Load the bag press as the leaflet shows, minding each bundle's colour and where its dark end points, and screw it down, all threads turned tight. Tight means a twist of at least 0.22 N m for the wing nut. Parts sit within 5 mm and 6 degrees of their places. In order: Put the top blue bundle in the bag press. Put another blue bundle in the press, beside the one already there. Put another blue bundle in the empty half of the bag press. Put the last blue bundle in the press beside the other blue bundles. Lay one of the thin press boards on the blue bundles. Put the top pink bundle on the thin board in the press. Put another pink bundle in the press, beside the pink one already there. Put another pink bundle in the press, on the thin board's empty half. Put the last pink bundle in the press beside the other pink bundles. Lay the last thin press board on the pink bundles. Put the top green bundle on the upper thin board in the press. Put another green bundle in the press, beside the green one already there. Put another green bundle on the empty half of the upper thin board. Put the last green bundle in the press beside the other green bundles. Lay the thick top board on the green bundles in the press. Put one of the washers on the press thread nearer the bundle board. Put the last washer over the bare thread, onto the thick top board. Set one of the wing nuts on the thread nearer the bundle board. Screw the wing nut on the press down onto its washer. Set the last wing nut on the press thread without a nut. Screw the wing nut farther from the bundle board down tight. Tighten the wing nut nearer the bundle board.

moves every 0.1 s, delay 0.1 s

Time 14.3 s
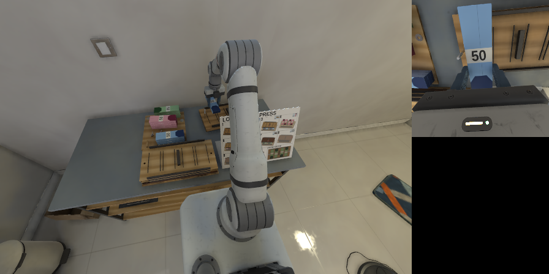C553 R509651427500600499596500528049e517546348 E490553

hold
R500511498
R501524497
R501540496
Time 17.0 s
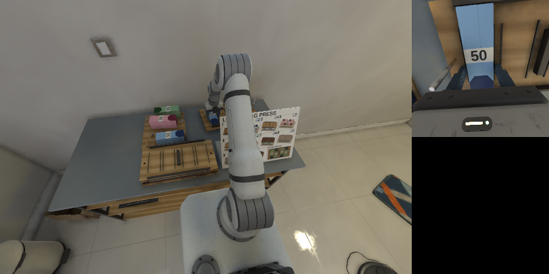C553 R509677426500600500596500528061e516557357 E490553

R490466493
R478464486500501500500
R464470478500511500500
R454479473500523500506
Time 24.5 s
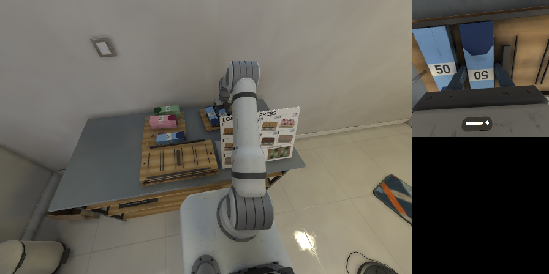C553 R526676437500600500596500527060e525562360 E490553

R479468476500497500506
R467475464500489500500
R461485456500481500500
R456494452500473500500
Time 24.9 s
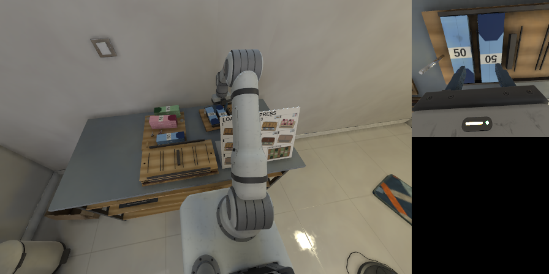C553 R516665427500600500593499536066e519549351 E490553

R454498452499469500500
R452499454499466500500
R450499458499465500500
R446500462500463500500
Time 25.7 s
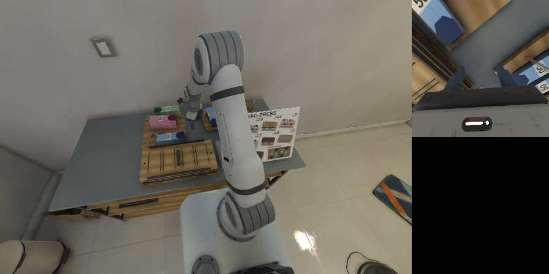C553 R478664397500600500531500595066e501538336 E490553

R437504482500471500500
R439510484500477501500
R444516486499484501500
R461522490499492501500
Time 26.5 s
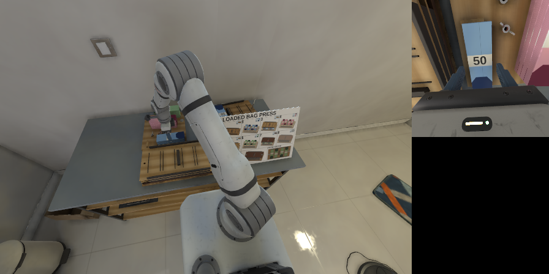C553 R441674387501600500483500599066e479548335 E490553

hold
hold
R500505500
R500511500
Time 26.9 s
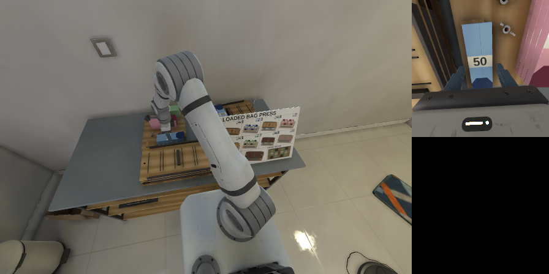C553 R441674387500600500483500599066e479548335 E490553

R500514500
R500511500500500500482
R500507500
R500504500
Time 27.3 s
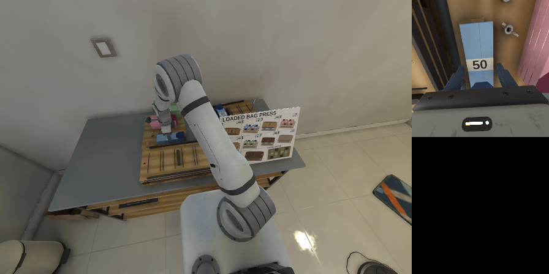C553 R441679387501600500483500599058e478551337 E490553

R500502500
hold
hold
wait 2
R500490500
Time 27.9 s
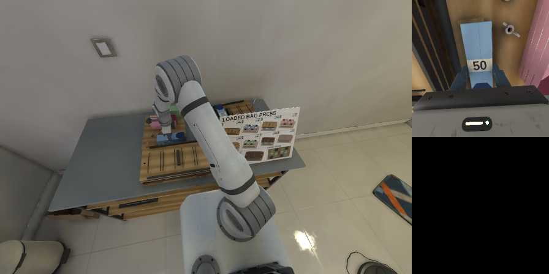C553 R441679387500600500483500599050e478551337 E490553

R501477501
R504461503
R511453505
R524452512500502501500
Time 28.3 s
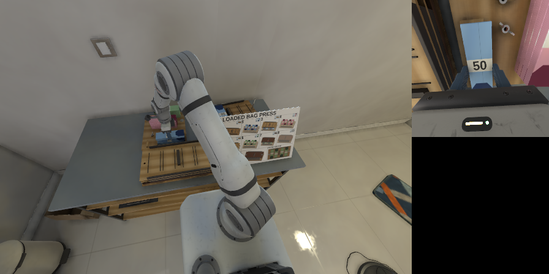C553 R442669387500600500484500599050e483544333 E490553

R537457519500505500500
R548468526500512500500
R553479529500517500500
R556489530499522500500
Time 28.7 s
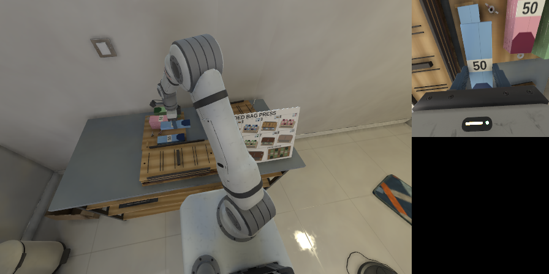C553 R458654395500600500494500600050e495537332 E490553

R557494531500525500500
R558498531500527499500
R558500530500528499500
R558500530500529500500
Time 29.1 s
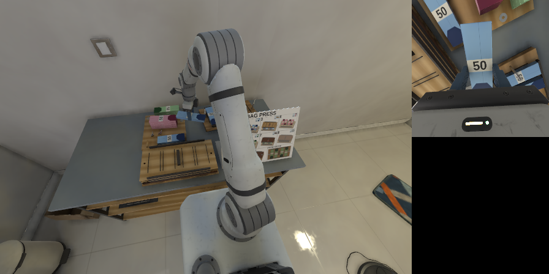C553 R481651407500600500529500596050e506538337 E490553

R557500530500530500500
R558499530500530499500
R558500531500529499500
R558500531500528500500
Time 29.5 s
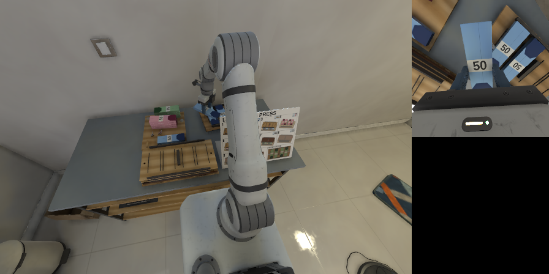C553 R504651419500600500565500576050e516542344 E490553

R557500530500528500500
R557502530500527499500
R557505530501524499500
R556512530501521500500
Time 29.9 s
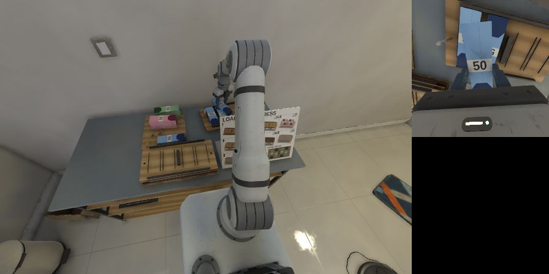C553 R527652431500600499589500546050e527549352 E490553

R553519528500518500500
R545531524500511500500
R536540519
R522539511
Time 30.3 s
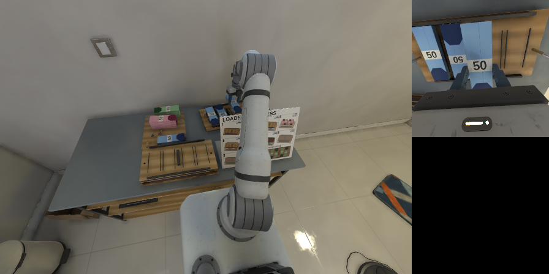C553 R547662442499600499596501527050e537563360 E490553

R510531505
R502517501
hold
hold
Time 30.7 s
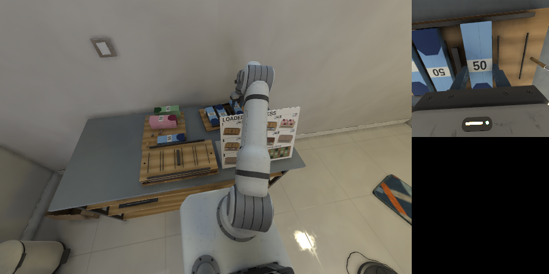C553 R551672444500600500596501527050e539569363 E490553

hold
hold
hold
R500505499
R500510499
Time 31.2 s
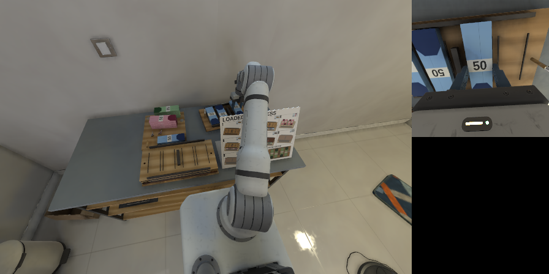C553 R551672444500600500596500527050e539569363 E490553

R500513499
R500510500
R500507500
R500505500500500499511
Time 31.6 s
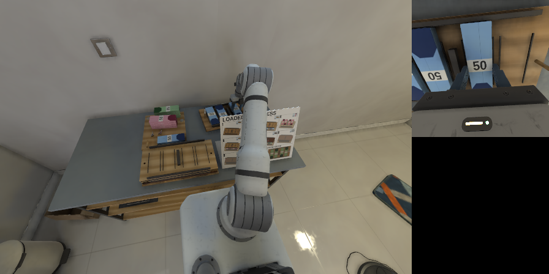C553 R551677444500600500596500527050e539571364 E490553

R500503500
hold
hold
hold
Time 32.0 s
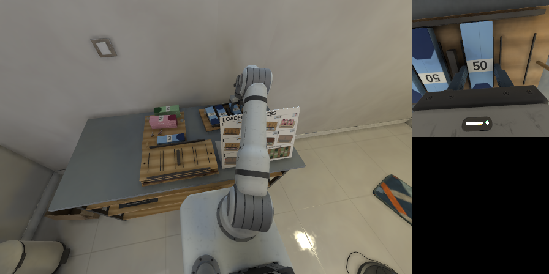C553 R551678444501600500596500527061e539572365 E490553

hold
hold
R500489500
R498477498
R487468489
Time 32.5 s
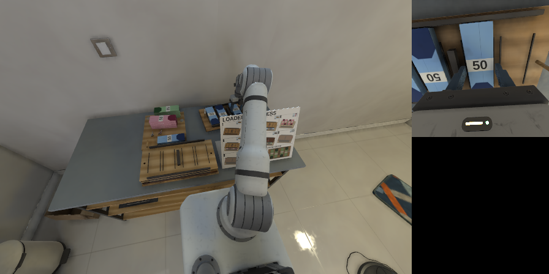C553 R551676444501600500596500527061e539571364 E490553

R474469478500501500506
R460476467500508500500
R453485460500517501500
R448493456500523501500
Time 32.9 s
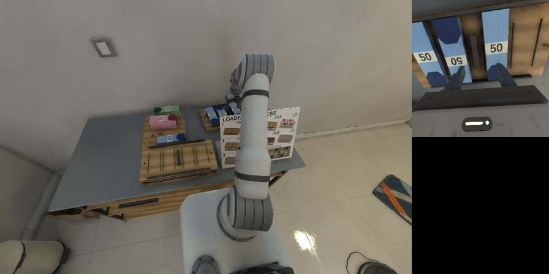C553 R537665432500600500599500517067e531554355 E490553

R447496455500526500500
R446498456499529500500
R445499458499531501500
R443500462499533501500
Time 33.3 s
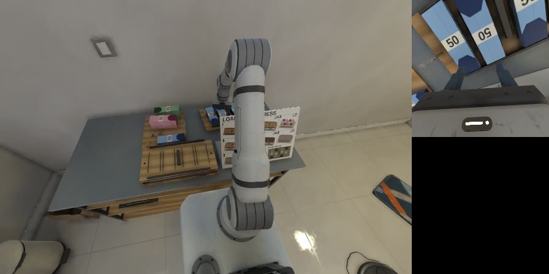C553 R518664417501600500599500483067e523545348 E490553

R441500464500534500500
R440500467500534500500
R439500469500534501500
R437500473499534501500
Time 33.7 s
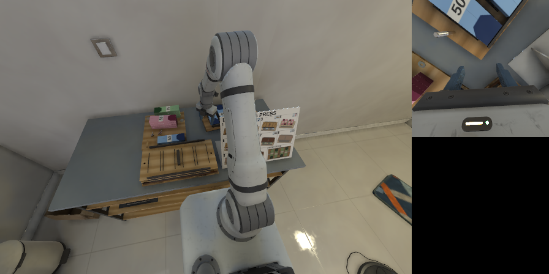C553 R495664403501600500581500441067e511539340 E490553

R435500476499534501500
R434500479500532501500
R434501481500530501500
R434504483500527501500
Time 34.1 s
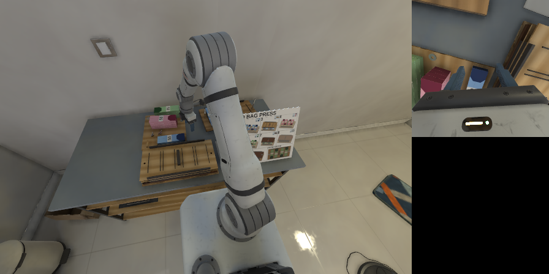C553 R465664393500600500542500409067e495539334 E490553

R434509484499524500500
R439518485499518500500
R446527486500511501500
R464532491
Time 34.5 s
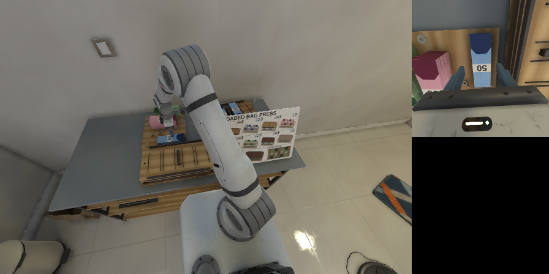C553 R441670387501600500517499402067e480547334 E490553

R481529495
R494518499
hold
hold
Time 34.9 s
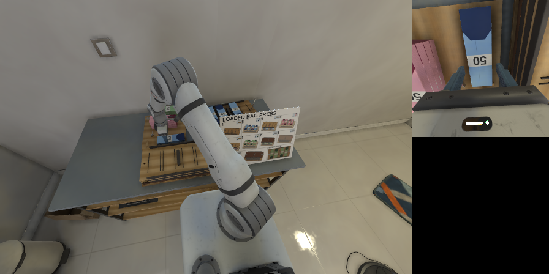C553 R436678386500600500517500401067e476552336 E490553

R501500500
hold
R501503500
R501508500
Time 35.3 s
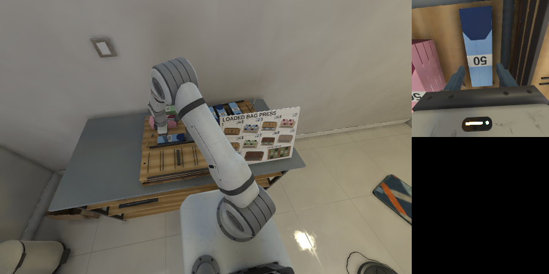C553 R436679386500600500517500401067e475552336 E490553

R501512500
R501513500
R500509500500500500481
R500506500
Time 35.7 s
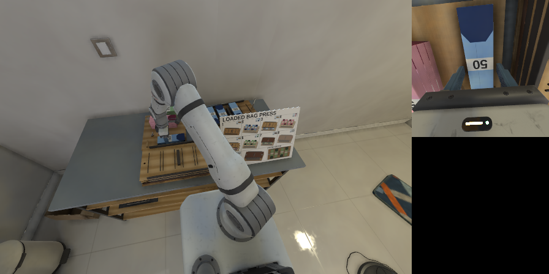C553 R436683386500600500517500401067e474555338 E490553

R500503500
hold
hold
hold
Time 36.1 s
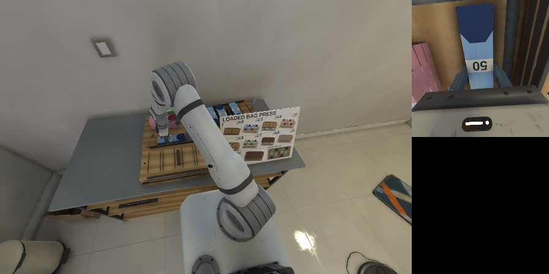C553 R436684386500600500517500401050e474555338 E490553

hold
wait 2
R502487501
R508472502
R522460505
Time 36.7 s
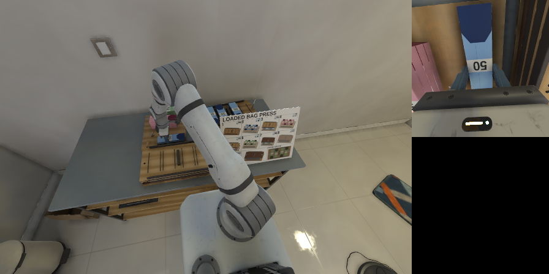C553 R438679386500600500517500401049e476552336 E490553

R538459508500497500500
R553467512500491500500
R561477513500485500500
R565488513500480499500
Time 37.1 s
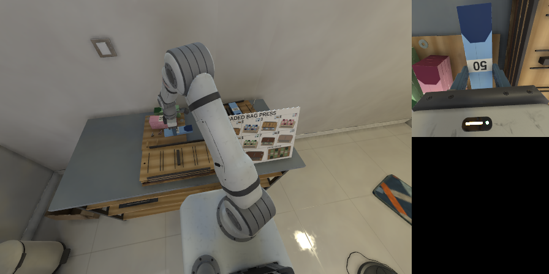C553 R456666390499600500527500404049e490541334 E490553

R566494514500477499500
R566498516500475499500
R566499517500474499500
R566500519500473499500
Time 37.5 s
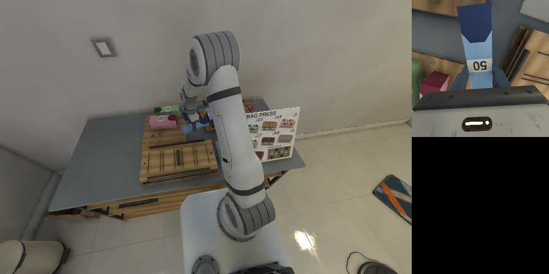C553 R482665396500600500558500418049e503538337 E490553

R565500521500472499500
R564499524500471500500
R563500525500470500500
R562500527500470499500
